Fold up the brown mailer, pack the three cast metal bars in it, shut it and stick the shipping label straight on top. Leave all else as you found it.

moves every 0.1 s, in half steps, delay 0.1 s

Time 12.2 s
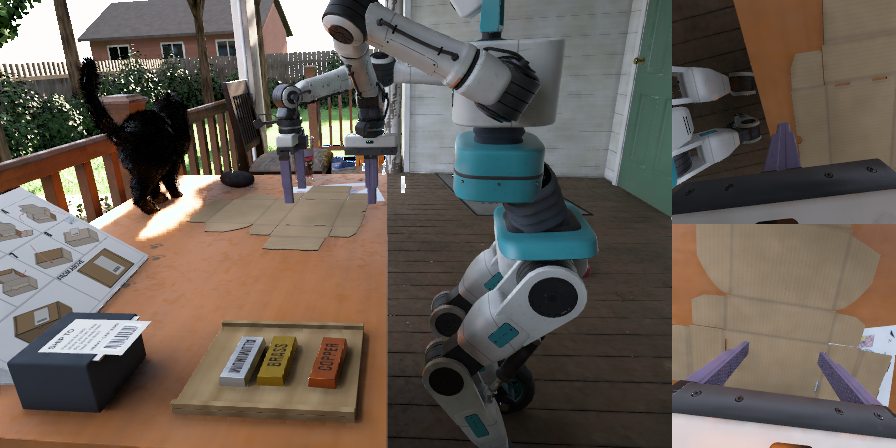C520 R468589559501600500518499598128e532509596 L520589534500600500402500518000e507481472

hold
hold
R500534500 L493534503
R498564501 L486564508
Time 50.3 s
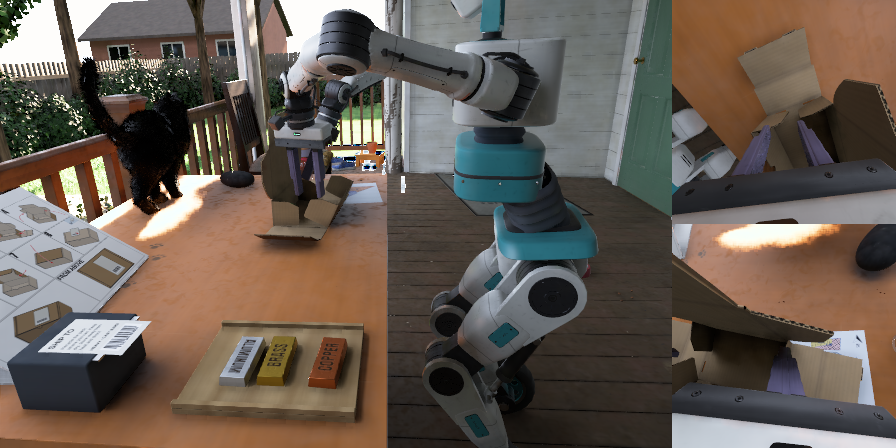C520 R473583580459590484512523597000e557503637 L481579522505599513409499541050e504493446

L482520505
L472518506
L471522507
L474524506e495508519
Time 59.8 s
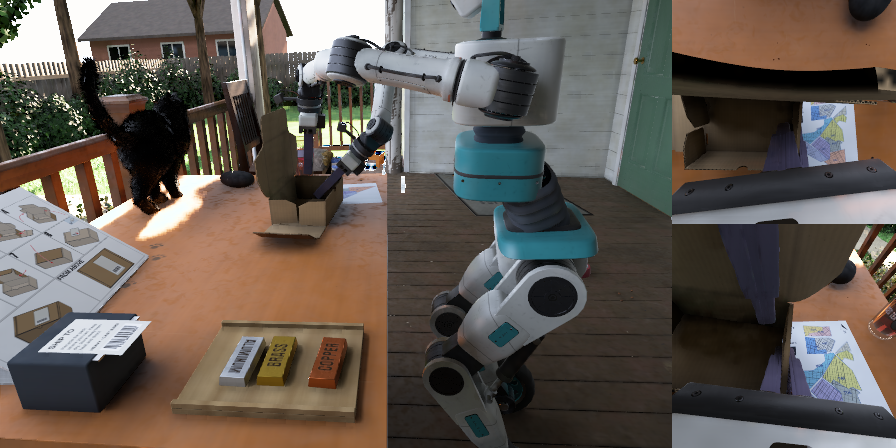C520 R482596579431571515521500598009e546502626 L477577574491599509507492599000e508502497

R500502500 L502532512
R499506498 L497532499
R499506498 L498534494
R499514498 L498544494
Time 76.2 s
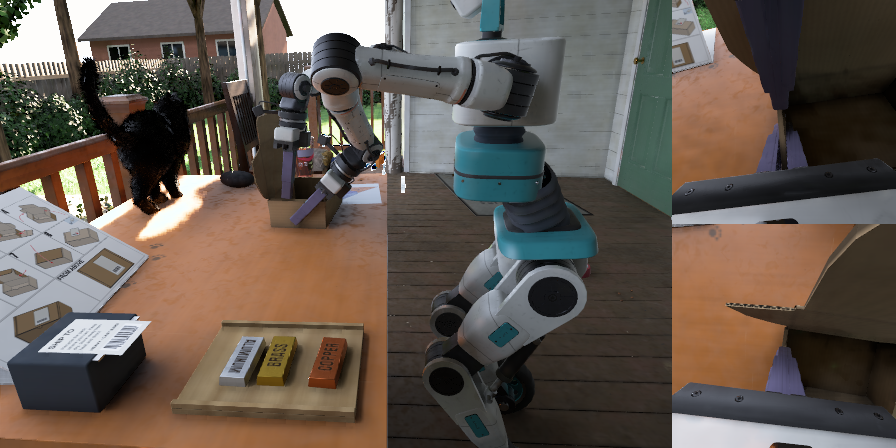C520 R465581525485599495520508598000e531504579 L469596524431571514520500598009e500502457

R498534505 L500520500
R498544507 L500526500
R498544505 L500528500
hold
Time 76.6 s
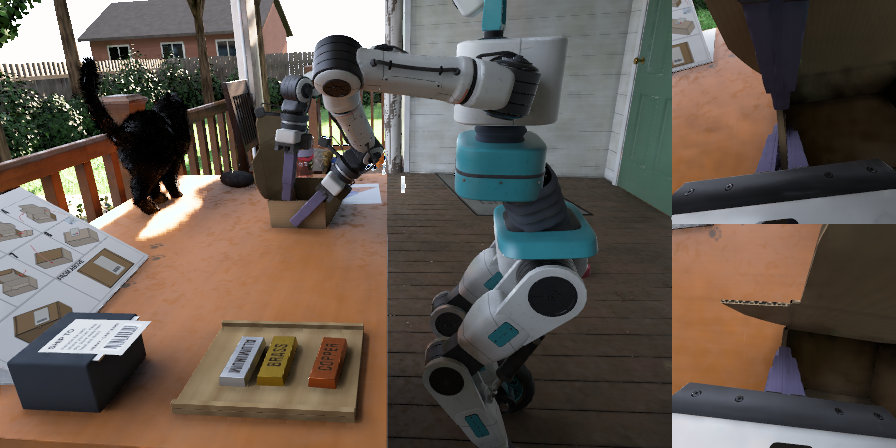C520 R465582525483598494520509598000e530505579 L469597524430570514520500598009e500503458

hold
hold
hold
L496506500
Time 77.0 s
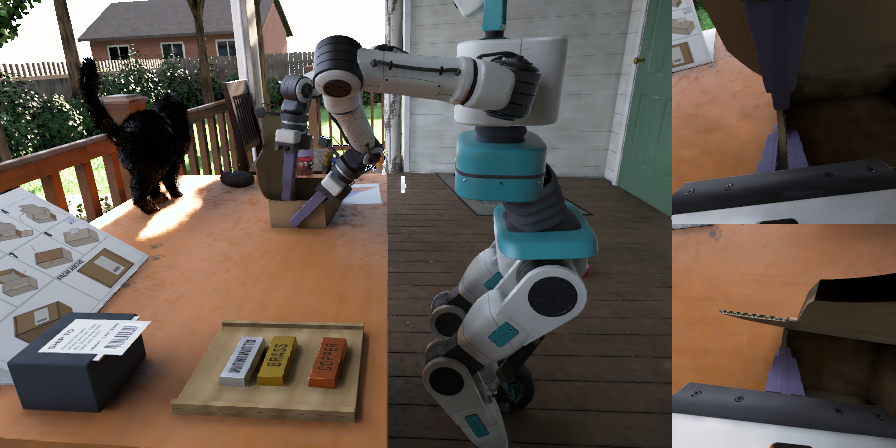C520 R465582525483598494520509598000e530505580 L469597524430570514520500598009e500503458

hold
R498540505
hold
L496504500
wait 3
R499500509500500500500 L496504500500500500517
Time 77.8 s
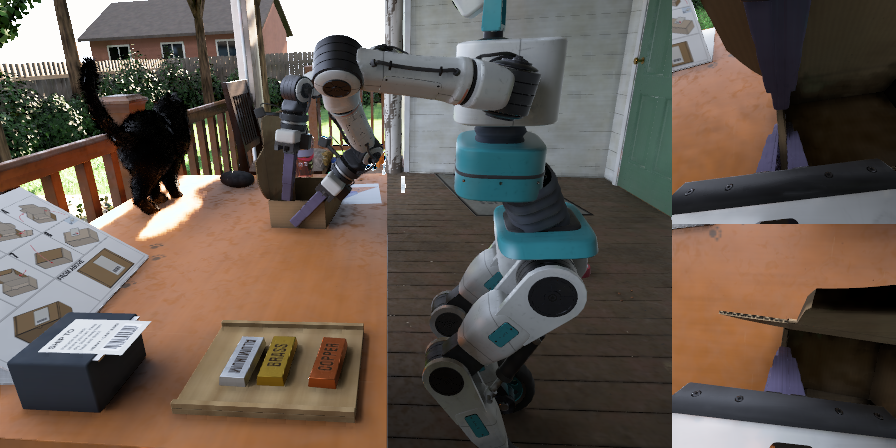C520 R465582525484598494520509598000e530505580 L469597524431571514520500598009e500503457

R503466518496498501500
R511450545493498503500
R522460573493500503500 L506500498
R525480587493500503500 L533478496
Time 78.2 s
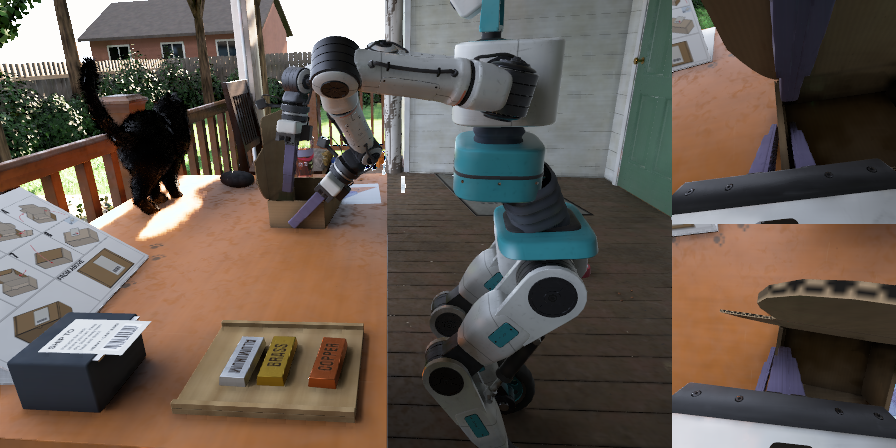C520 R467576530483598491518512598000e532501588 L468597524431571514520500598026e500503457

R526490591492498501500 L560452490
R529492592494498500500 L569436484
R528494590494498500500 L566430481499498498500
R528496590494500500500e549498582 L550432464502488495500
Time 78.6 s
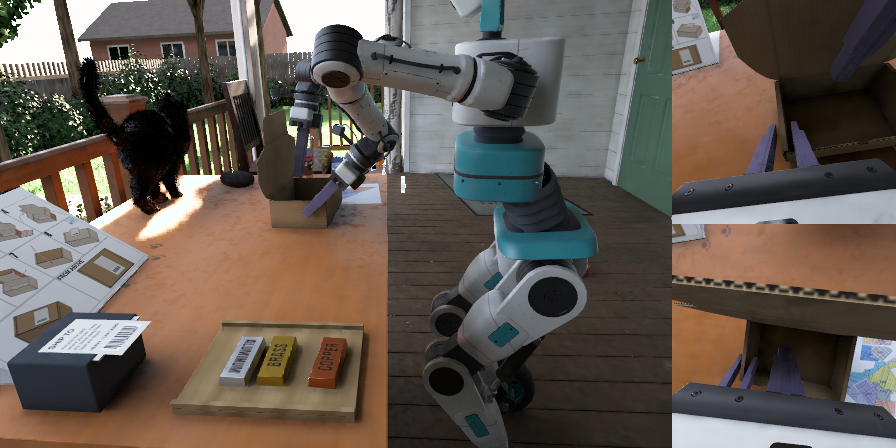C520 R472573550481597485517518597000e539498611 L480588522431571515520499598026e501497456

R528496590491500499500e553498576 L530440444506478489500
R527494588491498499500e556508573 L498460423509470486500
R527494588494498500500 L472478410509464484518
R527496588494500500500 L461488406511464483500
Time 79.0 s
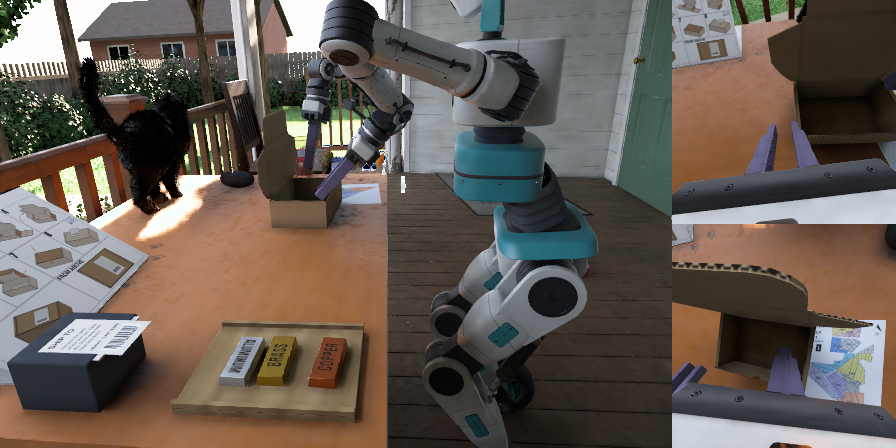C520 R478571570481596479516525596000e551499630 L486575510434575508506494600026e506489443

R528494590494498500500 L459492404511464485500e548508396
R528494590494498500500 L465496402511464483500e551516405
R527496588492500501500 L471498402511464483500e552540407
R527496588492500501500 L476502400511464483500e555548415
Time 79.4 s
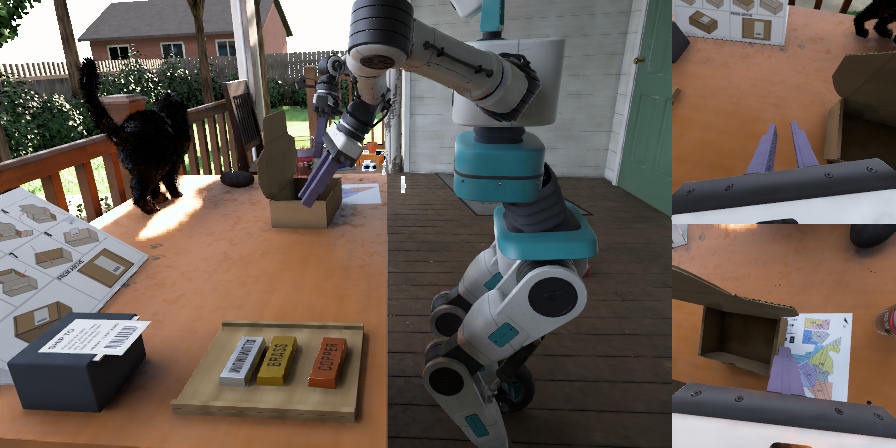C520 R484570590480594473515530594000e564502643 L478573489444583498477486596026e517492419

R525496582494498500500 L482506398509464484500
R515496550 L485506399509464486500
R504500516 L485508399511464483500
R498500501 L482508398511464483500
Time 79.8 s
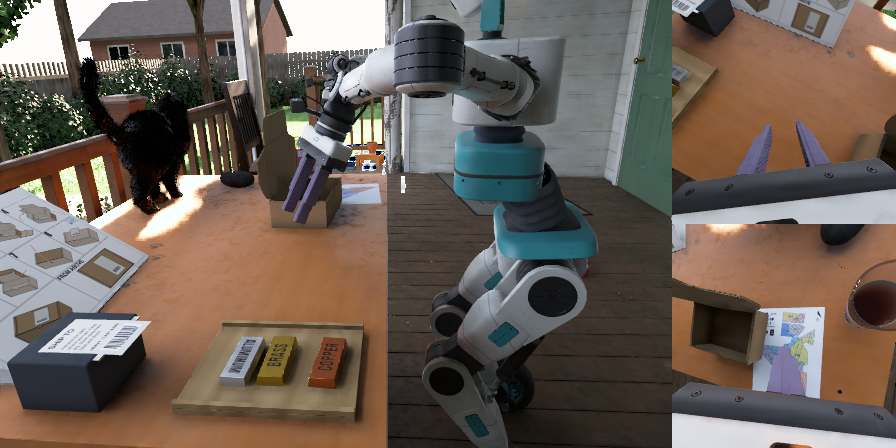C520 R489569607479593468514535593000e575505649 L474574466456589492450483585044e530502402

L484506397509464484500
L485506399509464484500
L485508399509464486500
L485508399509464486500
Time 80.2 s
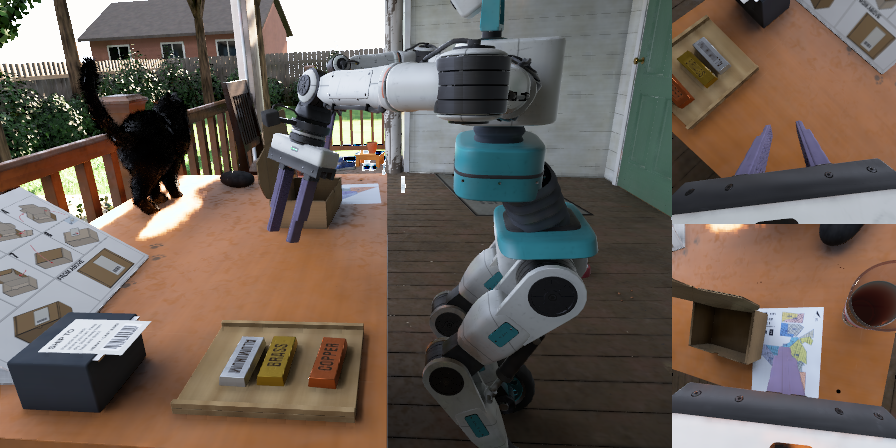C520 R489569607480593468514535593000e574505649 L471575443471595490427484566044e541509394

L485506399511466483500
L485506399511466483500
L485506399509464484500
L485508399509464484500
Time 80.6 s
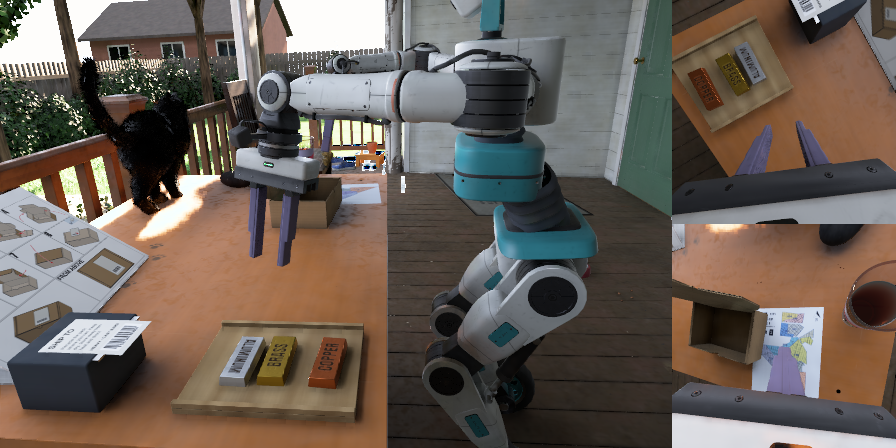C520 R489569607480593469514535593000e574505649 L468577420486599494410490542044e545512392

L485508399509466486500
L485510399506472489500
L483516401503480492500
L483538412500490496500
